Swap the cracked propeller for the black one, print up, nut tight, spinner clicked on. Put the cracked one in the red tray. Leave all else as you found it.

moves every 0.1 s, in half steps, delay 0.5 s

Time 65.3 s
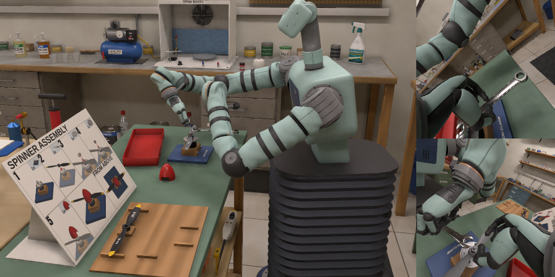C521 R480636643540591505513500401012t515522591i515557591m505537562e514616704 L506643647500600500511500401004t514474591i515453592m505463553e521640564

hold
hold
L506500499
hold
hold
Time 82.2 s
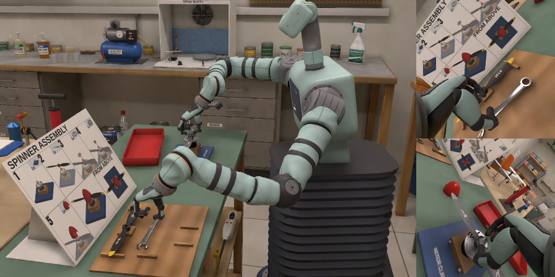C521 R482647644501600499400501497012t514522591i514557592m505537562e516596716 L458656511500600500598500480014t514480591i514442591m505463562e549638513

hold
R503500497500520500500t500503500i500497500
R505502495500536500500t500505500i500495500e498460466
R503500495500524500500i501495500
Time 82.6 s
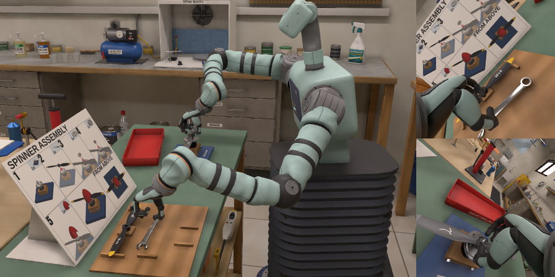C521 R482647644500600500414500551012t514522591i514557592m505537562e512587704 L458656511500600500598500480014t514480591i514442591m505463562e549638513

R503498497500504500500i501495500
R504502499500496500500i501495500
R502502500500492500500t500502500i500495500
R501500498500484500500t500498499i500499499
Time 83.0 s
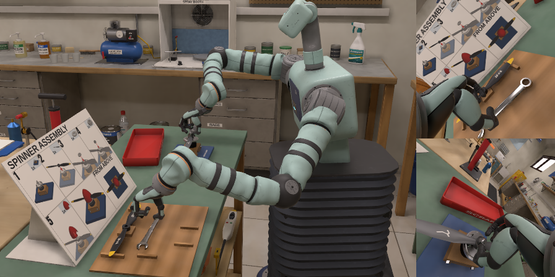C521 R482647645500600500420500560010t514523591i514556592m505537562e512582699 L458656511500600500598500480014t514480591i514442591m505463562e549638513

R501500498500474500500t500501498i500497498m500500499
R501502498500446500500t501505496i501495496m500500497
R501502498500418500500t501507497i502492496
R502502500500406500500m500500497e530560592
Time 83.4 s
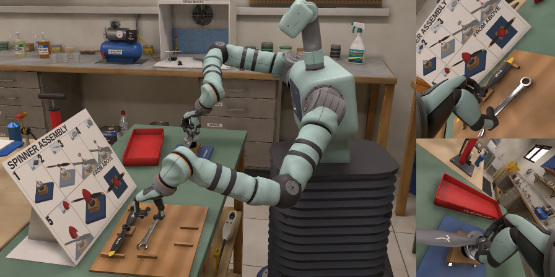C521 R482647644500600500422500563004t514527591i515550592m505537562e512581699 L458656511500600500598500480014t514480591i514442591m505463562e549638513

R501502498500404500500t500508497i501492496m500500497
R501502498500404500500t500508497
R501502498499404502500i501492496m500500497
R501502498498404500500
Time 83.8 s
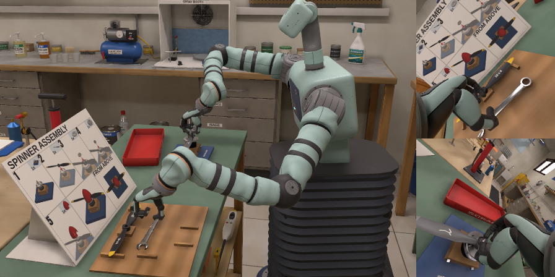C521 R482647644500600500406500535004t515526589i515549591m506537561e514589710 L458656511500600500598500480014t514480591i514442591m505463562e549638513

R501504498498404500500
R501504498498404500500m500500498
R501504498498404500500
R501504498498404500500
